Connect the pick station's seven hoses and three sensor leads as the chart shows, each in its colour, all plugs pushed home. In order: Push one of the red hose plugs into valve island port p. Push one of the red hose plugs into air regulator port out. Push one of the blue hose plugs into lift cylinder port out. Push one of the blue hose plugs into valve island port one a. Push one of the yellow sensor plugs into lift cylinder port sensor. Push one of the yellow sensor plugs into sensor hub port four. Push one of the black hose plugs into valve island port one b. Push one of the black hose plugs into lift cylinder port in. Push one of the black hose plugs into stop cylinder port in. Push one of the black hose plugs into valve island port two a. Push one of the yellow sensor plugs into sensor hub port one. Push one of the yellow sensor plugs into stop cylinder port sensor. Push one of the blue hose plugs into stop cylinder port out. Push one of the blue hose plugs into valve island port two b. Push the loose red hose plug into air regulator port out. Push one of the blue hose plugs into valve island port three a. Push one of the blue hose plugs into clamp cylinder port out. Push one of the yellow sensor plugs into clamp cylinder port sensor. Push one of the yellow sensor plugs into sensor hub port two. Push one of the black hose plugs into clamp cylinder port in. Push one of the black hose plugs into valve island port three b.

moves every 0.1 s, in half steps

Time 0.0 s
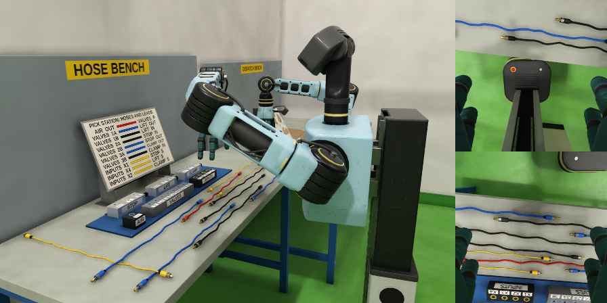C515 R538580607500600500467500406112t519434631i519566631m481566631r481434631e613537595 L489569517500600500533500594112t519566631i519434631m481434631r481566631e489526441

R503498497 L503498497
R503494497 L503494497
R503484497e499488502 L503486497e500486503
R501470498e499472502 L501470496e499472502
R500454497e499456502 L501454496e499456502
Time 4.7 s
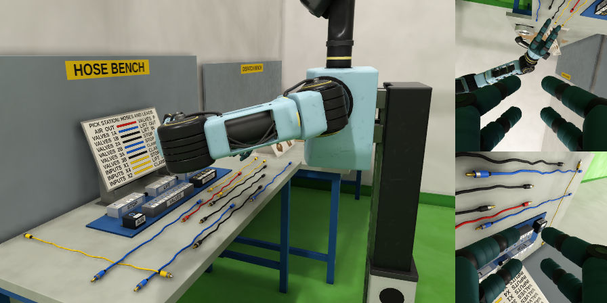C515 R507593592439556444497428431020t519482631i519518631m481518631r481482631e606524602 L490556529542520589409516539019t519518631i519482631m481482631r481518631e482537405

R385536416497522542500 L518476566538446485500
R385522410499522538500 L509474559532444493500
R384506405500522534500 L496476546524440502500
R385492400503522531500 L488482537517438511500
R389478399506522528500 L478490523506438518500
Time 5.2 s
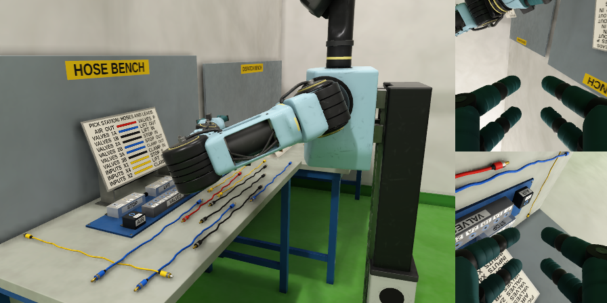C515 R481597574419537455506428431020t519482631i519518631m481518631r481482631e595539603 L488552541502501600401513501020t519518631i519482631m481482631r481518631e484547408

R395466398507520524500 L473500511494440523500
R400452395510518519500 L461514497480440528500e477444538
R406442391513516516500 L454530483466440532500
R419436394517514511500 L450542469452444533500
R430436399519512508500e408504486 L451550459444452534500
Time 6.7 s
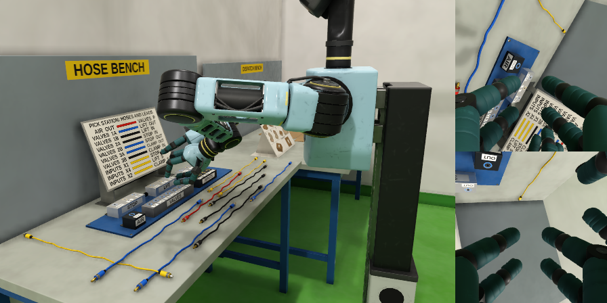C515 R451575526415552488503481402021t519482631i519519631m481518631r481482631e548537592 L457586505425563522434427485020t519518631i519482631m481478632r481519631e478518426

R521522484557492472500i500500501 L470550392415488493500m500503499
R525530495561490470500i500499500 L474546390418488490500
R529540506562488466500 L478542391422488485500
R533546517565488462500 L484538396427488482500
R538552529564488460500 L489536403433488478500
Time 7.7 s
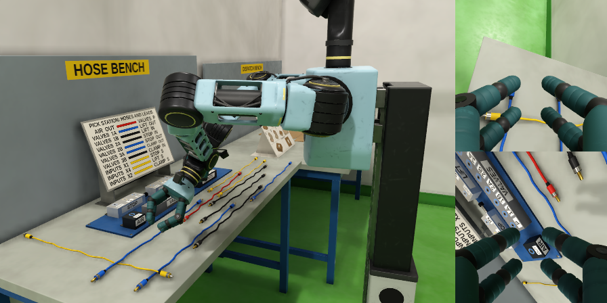C515 R469597539456581540536556426020t519482631i519518631m481518631r481482631e531525578 L453603462447564444415460534020t519518631i519482631m481482631r481518631e478520432

R562554564555488442500 L520528444462490477500
R566554565552488439500 L523530449464490478500
R569552564548488438500 L528530456467488480500
R572550564545490436500 L530530463470490483500
R574548564542490433500 L534530468474490484500e505532525
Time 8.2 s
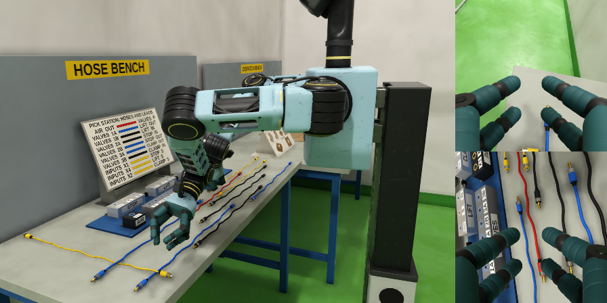C515 R483608554487573567569555453020t519482631i519518631m481518631r481482631e527527572 L458610451462554425408483535020t519518631i519482631m481482631r481518631e479527435

R577546561542490431500 L536530472476492485500
R578542556537492430500 L540530476477494487500
R577540551533492431500 L544530482478494489500
R577536545529494433500e492540472 L544530487481496492500
R575532538526494436500e493540471 L542528490484496494500
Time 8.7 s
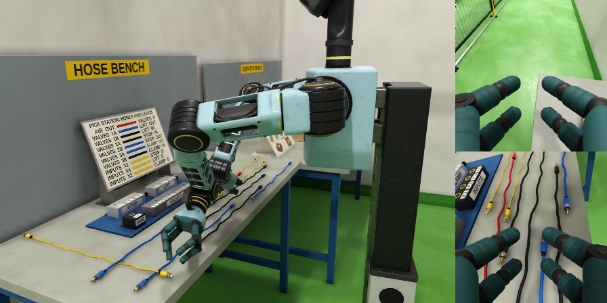C515 R500616566515553584592523469020t519482631i519518631m481518631r481482631e525535567 L467616447469544416405496532020t519518631i519482631m481482631r481518631e480535440

R561526530522496445500 L538524495487498497500
R549520519514498457500 L532518495490500497500
R531514513509498474500 L523512498494500498500
R521506507506500484500 L513506497
hold
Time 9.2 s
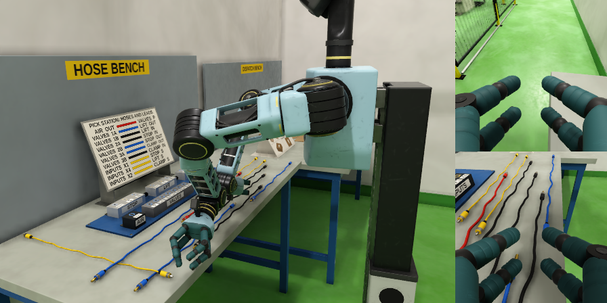C515 R509619570526539588596501472020t519482631i519518631m481518631r481482631e525541563 L472620446471540413405500532020t519518631i519482631m481482631r481518631e482541443

R506500499 L504500498499500502500
R503500500
hold
L503498500500500500500
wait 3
R504498498 L503498500
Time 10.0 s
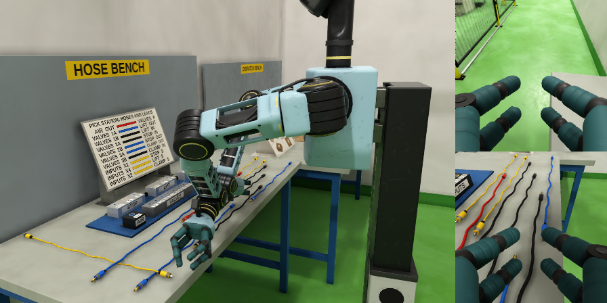C515 R509619570526539588596500471020t519482631i519518631m481518631r481482631e525541563 L472620446471539413405500532020t519518631i519482631m481482631r481518631e482541443

hold
hold
hold
hold
B502495499
B506488497
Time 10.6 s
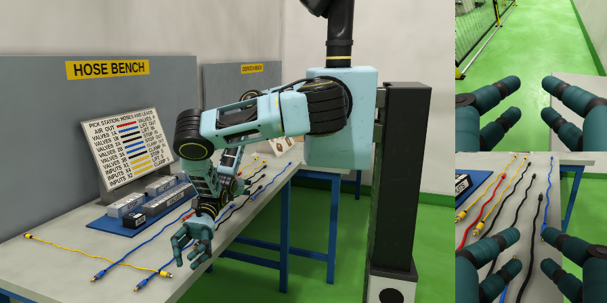C515 R509619570526539588596500471020t519482631i519518631m481518631r481482631e525541564 L472620446471539413405500532020t519518631i519482631m481482631r481518631e482541444

B512478495
R501502508 L502498507 B517469494
B521460492
B524453490
B527447489
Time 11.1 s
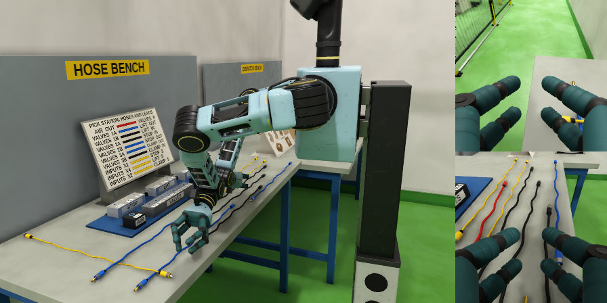C515 R509619591528539588595500469020t519482631i519518631m481518631r481482631e524541584 L469620468468539414406500534020t519518631i519482631m481482631r481518631e479541466

B529443488
B531439487
B532436486
B532435487
B532436487
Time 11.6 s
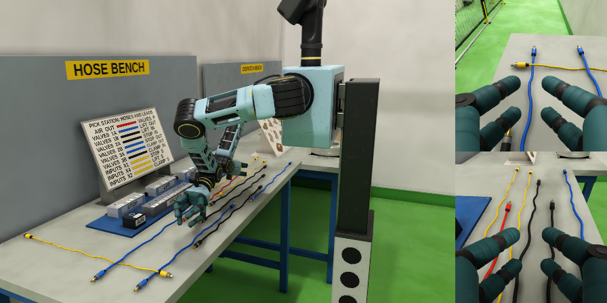C515 R510619629532539586594500465020t519482631i519518631m481518631r481482631e525541621 L464620508465539415408500538020t519518631i519482631m481482631r481518631e474541505

B531439487
B530442487
B527447489
B524453490
B520461492
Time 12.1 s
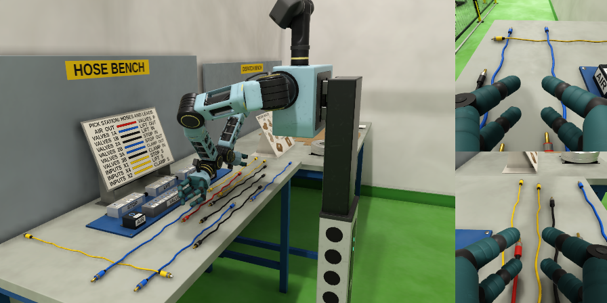C515 R513619665536539585592500461020t519482631i519518631m481518631r481482631e528541656 L462619546461539417409500542020t519518631i519482631m481482631r481518631e472541542

B516469493
B512478495
B507487497
hold
hold
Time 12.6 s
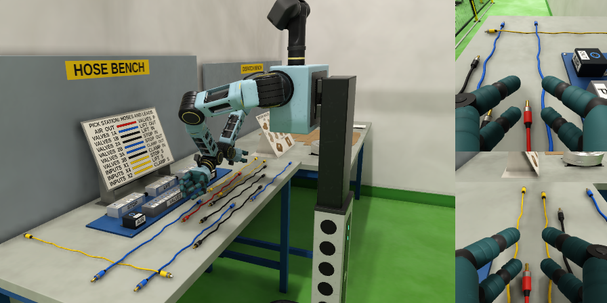C515 R514619677537539584591500459020t519482631i519518631m481518631r481482631e529541668 L462619559460539417410500544020t519518631i519482631m481482631r481518631e471541555

hold
hold
hold
R500512503 L500510497
R497524500 L499524492500498500500
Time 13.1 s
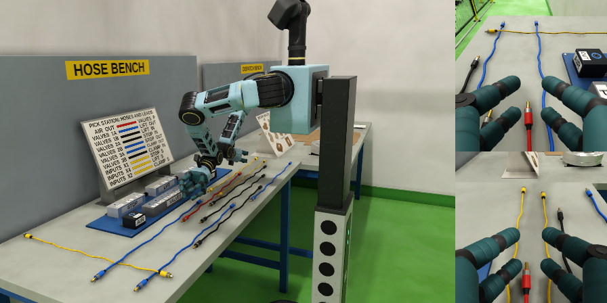C515 R514620677537539584591500459020t519482631i519518631m481518631r481482631e529541668 L461620558460539417410500544020t519518631i519482631m481482631r481518631e471541555

R496540499500498500500 L498538483500496500500
R494550498 L498548480500496500500
R496558499 L500556482500496500500
R496558499 L499558486500496500500
R498554499 L500552490
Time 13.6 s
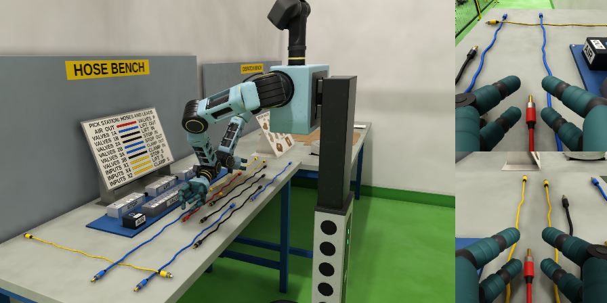C515 R513630677537538584592500460020t519482631i519518631m481518631r481482631e529550662 L461630555462538416409500541020t519518631i519482631m481482631r481518631e474549555

R501546498499498502500 L501544493
R501536498 L503534497
R501526498 L501526498
hold
hold
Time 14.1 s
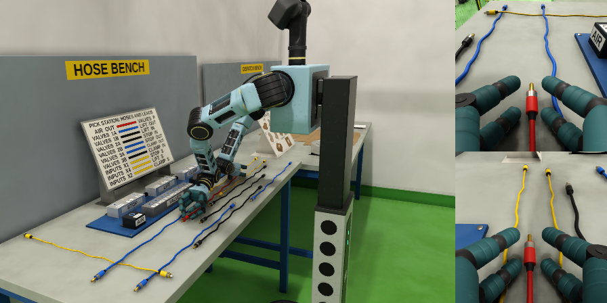C515 R513637677537538585592501460020t519482631i519518631m481517631r481482631e530556659 L461637554463538415408500540020t519518631i519482631m481482631r481518631e477554556

R501508498
Rm500502501 Lr500499500
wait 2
L502504501
L500502503r500499500
Rm500503501
L499502504
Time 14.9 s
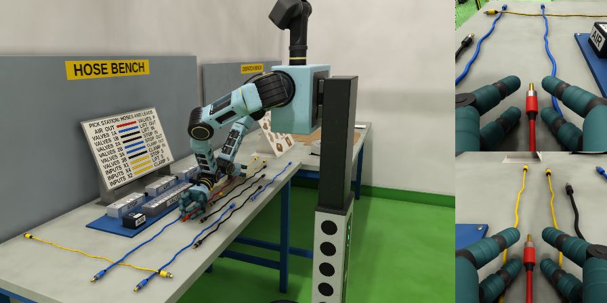C515 R513637677537538585592500460020t519482631i519518631m481517631r481482631e530556658 L461637554463538416409500540020t519518631i519482631m481481631r481518631e477554556

L501504506
L502506504
Lm500502499
hold
Rm500503501
Rr500499501 Lm500502499
Lm500503499r500501500
Rt500504500i500495500m500497501r500505500 Lt500495500i500505500m500506500r500495500
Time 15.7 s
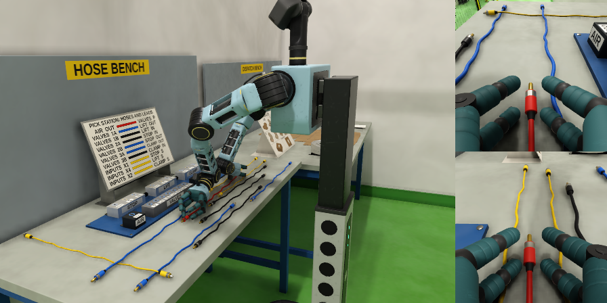C515 R513637677536538585592501460020t519482631i519518631m481517631r481482631e530556658 L460637555463538415409500540020t519518631i519482631m481481631r481517631e477555556

R501506498m500496500 L500504503m500505500
R501502498497500500500t500504500i500495500r500506500 L500500503t500495500i500505500
Rt500504501i500495500m500494500r500507500 Lt500496500i500505500m500507499r500494499
Rt500504501 Lm500507499
Rt500507497i500488495m500487495r500514494 Lm500507500r500496500
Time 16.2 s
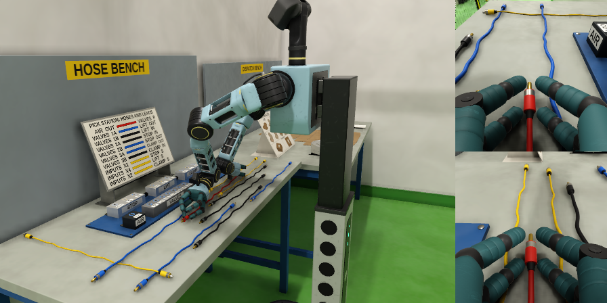C515 R512637677536539585592500461008t519488631i519512631m481514632r481486632e530555659 L460637555463538416409500540006t519511631i519488631m481485631r481514631e477554556

Rt500516492i500475487m500475487r500527486 Lt500496498i500507497m500508497r500492497
Rt500501500i500501501m500498500r500504499 Lt500491496i500514494m500514494r500485494
Rt500497502i500506503 Lt500501500i500499500m500504499r500498500
hold
Lt500503502r500501501
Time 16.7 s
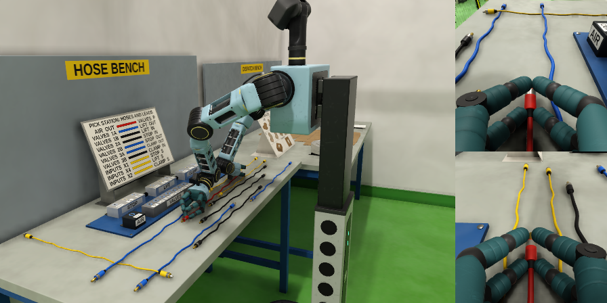C515 R512637677536539585592500461002t519490631i519509631m481510631r481489631e530555659 L460637555463539416409500540001t519509630i519492630m481488631r481510631e477554556

Rm500500501
Lm500503500
Lt500509500i500490501m500506499r500495499
Rm500501500r500502499 Lt500518499i500489500m500511497r500491497
Lt500517500i500489500m500514496r500487496
Li500489500m500515494r500486495
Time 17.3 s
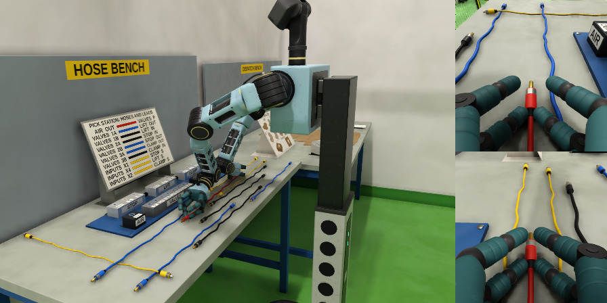C515 R512637677536539585592500461004t519490631i519510631m481510631r481489631e530555659 L461637555463539416409500540028t519525631i519481631m481490632r481510631e477554556

Rr500503499 Li500491500m500517493r500485494
Lt500501500m500518492r500483492
hold
hold
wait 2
Rt500482500i500510500m500493498r500508498
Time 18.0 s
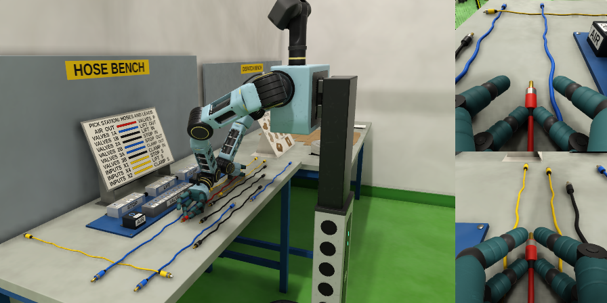C515 R512637677536539585592500461004t519490631i519510631m481511631r481489631e530555659 L461637555463539416409500540040t519528631i519472631m481490632r481509632e477554556

Rm500489497r500512496
Ri500510500m500488497r500513496
Ri500511500m500487497r500514496
Ri500510500m500486495r500515494
Rm500484493r500517492
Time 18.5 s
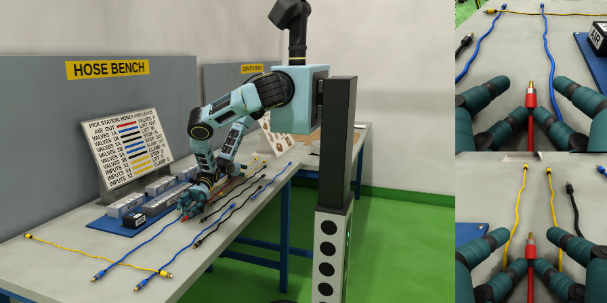C515 R512637676536539585592500461036t519472631i519524631m481509632r481489632e530555659 L461637555463539416409500540040t519528631i519472631m481490632r481509632e477554556

Rm500484492r500518492
hold
hold
R503500505489500504500 L499496494511500496500
R506494508477500509500 L499492492522500489500
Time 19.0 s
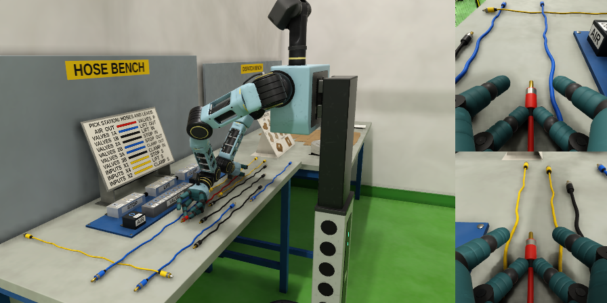C515 R512637677536542583592500461040t519472631i519529631m481509632r481490632e530555660 L460637555463542417409500541040t519528631i519472631m481490632r481509632e477554556

R507486511462500515500 L496484489537500484500e450448428
R508480512454500519500e538438601 L496478489545498480500e447438404
R508474512448500522500e561442612 L497472487552498478500e453442378
R508470512445502522500 L499472486556498476500e466448366
R508464512444502524500 L499466486556498476500e481458353
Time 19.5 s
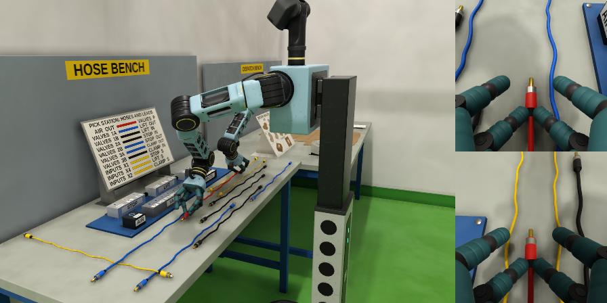C515 R513633679527573563592500461040t519472631i519529631m481509632r481490632e538542680 L460633553473573437409501540040t519529631i519472631m481490632r481509632e466542535

R507460511444502524500 L496462489557498477500e497458350
R505454507443500525500 L496454492556498476500
R502450501441500524500 L500450497557498477500
R499452494441500524500 L503452503556498476500
R499456489443500523500 L508456509556500476500
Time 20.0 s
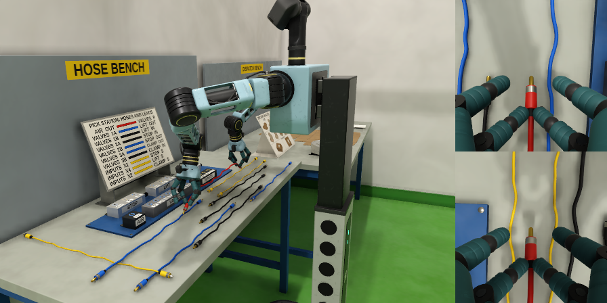C515 R513625678512596526592499461041t519472631i519529631m481509632r481490632e560531697 L460624553489596473408500539040t519529631i519472631m481490632r481510632e468533505

R496462483444500524500 L507462516556500476500
R491470480447500524500 L509470520555500478500
R491478480455502520500 L509480520546500481500
R494486482466502516500 L507488516534500487500
R496492489478500511500 L504494511522500492500
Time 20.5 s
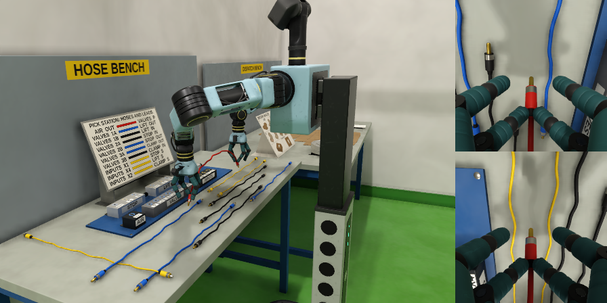C515 R512620674497600494592500460041t519472631i519529631m481509632r481490632e576530701 L462620558503600506408500540040t519529631i519472631m481490632r481510632e477531489

hold
R500498497496500502500
hold
hold
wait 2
L503498500 B500503500
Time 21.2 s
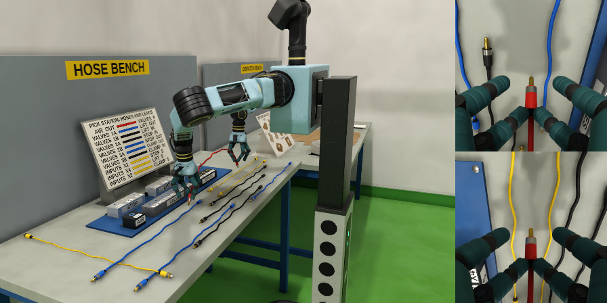C515 R511620673496599491592500460041t519472631i519529631m481509632r481490632e578530701 L462620558504600509408500540040t519529631i519472631m481490632r481510632e478531487

B501511500
B503523501
B504535502
B505545502
B506553502
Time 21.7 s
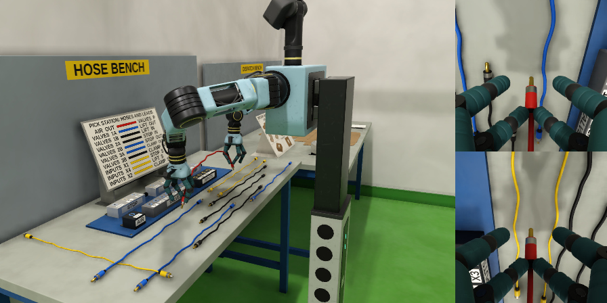C515 R504620662496599490592500461041t519472631i519529631m481509632r481490632e570530690 L455619547504600509408500539040t519529631i519472631m481490632r481510632e471531475

B507559503
B507562503
B506562503
B506559502
B506554502
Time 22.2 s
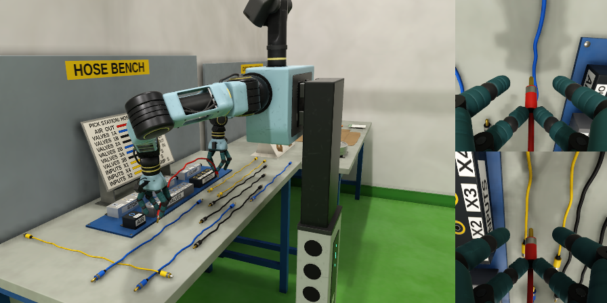C515 R486620635496599491592500462041t519472631i519529631m481509632r481490632e552530664 L438620520504600509408500538040t519529631i519472631m481490632r481510632e455531449

B505547502
B504537502
B503525501
B502512501
hold
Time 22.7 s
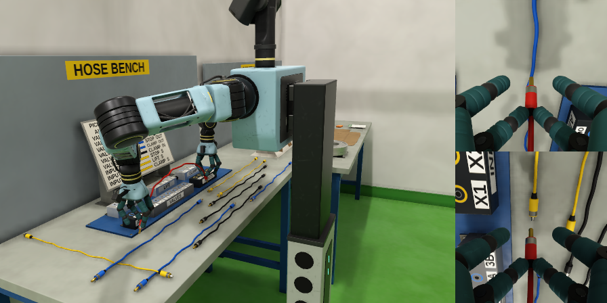C515 R476619620496600491593500462041t519472631i519529631m481509632r481490632e542530650 L429620504504599509407500538040t519529631i519472631m481490632r481510632e446531434

hold
hold
hold
hold
hold
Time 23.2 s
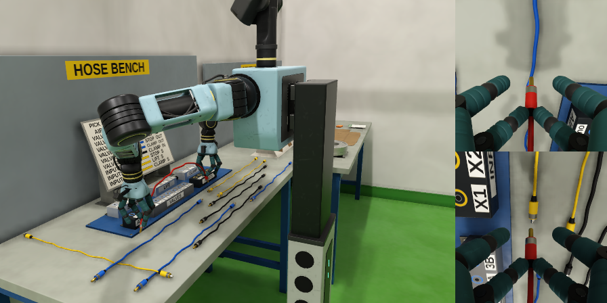C515 R476620621496599490593500462041t519472631i519529631m481509632r481490632e542530650 L429619505503600509407500538040t519529631i519472631m481490632r481510632e446531434

hold
hold
R497490485499506502500 L500480497497500500500
R488478464496514502500 L495462491495498503500
R475464433495526503500 L488438483491496505500
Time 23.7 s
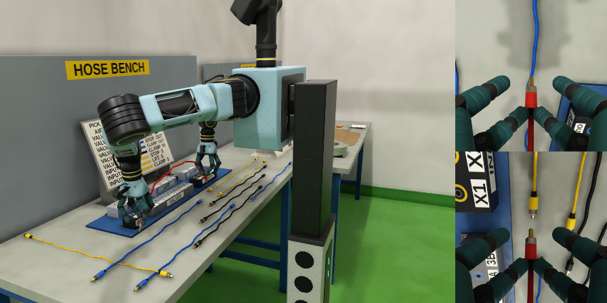C515 R475618618495599490591500459041t519472631i519529631m481509632r481490632e541530650 L429617504503600508407500538040t519529631i519472631m481490632r481510632e447530433

R467454408493538502500 L482424478488494505500
R458446388493552505500 L479412472482494506500
R452444375492560506500e426488480 L476404470479494506500
R448446372491566508500 L474404466476492507500
R446452373491568508500 L472406464475492508500
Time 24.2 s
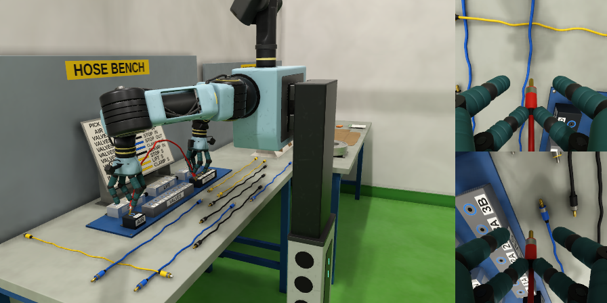C515 R465608595488599489570501429041t519472631i519529631m481509632r481490632e529528647 L424599498498600496406499533041t519529631i519472631m481490632r481510632e449525430

R441458379492568509500 L471410463474492507500
R438466384492568509500 L469412462472492508500
R433478393494568511500 L466412462471490507500
R426490401495568509500e401512422 L465414458468490507500e485470521
R416512413497568510500e406520410 L460414454465488508500e483468527
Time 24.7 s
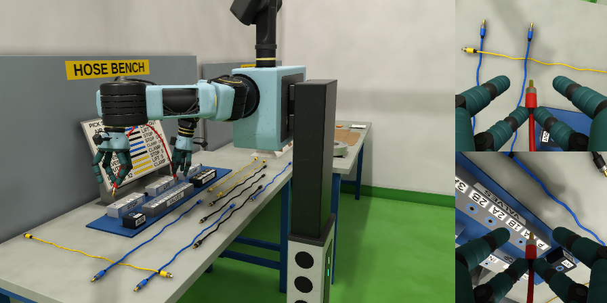C515 R451601571477597494527500404041t519472631i519529631m481509632r481490632e507530634 L416580490493597476404500527041t519529631i519472631m481490632r481509632e448520432

R405534427498566512500 L457418452461488509500
R409560451500552510500 L462432455464490509500
R421572474499536507500 L468452463471492507500
R444570493499520504500 L479472475478494505500
R465554502499510504500 L489484485485496503500
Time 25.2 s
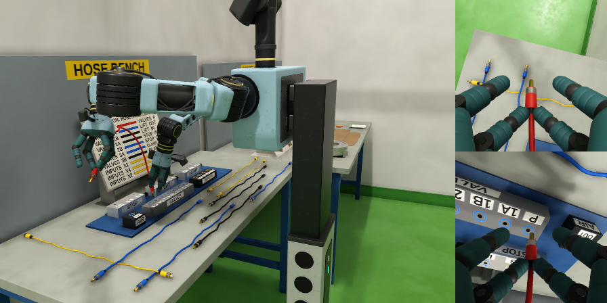C515 R432613560472596503491500400041t519472631i519529631m481509632r481490632e493538616 L408567480491589455402500520041t519529631i519472631m481490632r481509632e445516436

R482534506 L497492495
L500496497496498502500
L503498500
hold
hold
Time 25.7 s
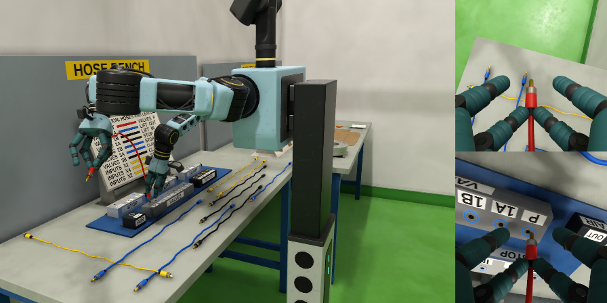C515 R429617561471596503490500401041t519472631i519529631m481509632r481490632e493540614 L407566479491587451402500519041t519529631i519472631m481490632r481509632e445516436

hold
hold
R503498503 L503498503
R505498504 L505498504
hold
hold
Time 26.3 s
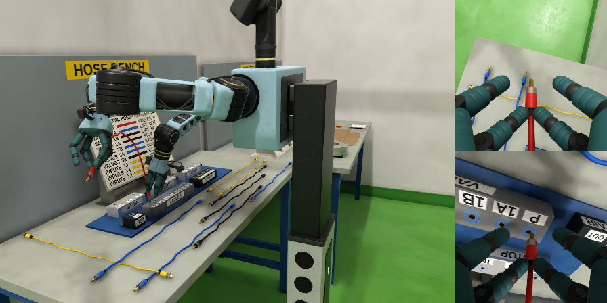C515 R429617561471596503490500401041t519472631i519529631m481509632r481490632e493540615 L407566479491587451402500519041t519529631i519472631m481490632r481509632e445516437

hold
hold
R502504504
R501508508
R501510508
R498508506
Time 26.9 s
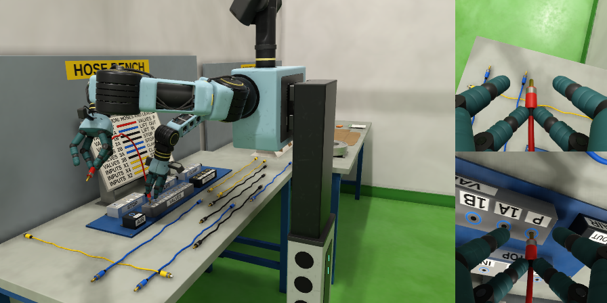C515 R429618562471596503490500401041t519472631i519529631m481509632r481490632e493541615 L407566479490587451402500519041t519529631i519472631m481490632r481509632e445516437

R497506503
R496504502
R497504500
R499504502
R502504501
